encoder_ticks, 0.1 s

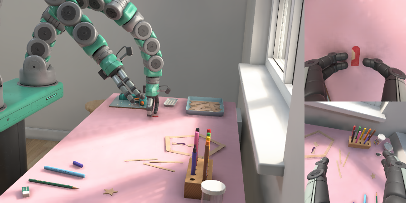R joints 9 4 -3 33 -24 -3 98, 662 -300 236, 72 -10 -69, 10 -96 24, 126, tips 0 -75 146, 12 74 147, -12 74 147. L joints 20 12 -23 25 54 15 61, 590 235 5, 1 -1 -100, 2 -100 1, 30, tips 0 25 129, 12 -23 131, -12 -23 131. Camera 956 -1427 545, -21 94 -27, 97 22 3
2150,2090,2017,2420,1772,2014,3165,126,0,-75,146,12,74,147,-12,74,147,2272,2190,1783,2331,2664,2223,2737,30,0,25,129,12,-23,131,-12,-23,131

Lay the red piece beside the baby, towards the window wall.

2149,2091,2018,2419,1771,2014,3165,126,0,-74,146,12,74,147,-12,74,147,2277,2194,1776,2328,2660,2224,2751,30,0,25,130,12,-23,131,-12,-23,131
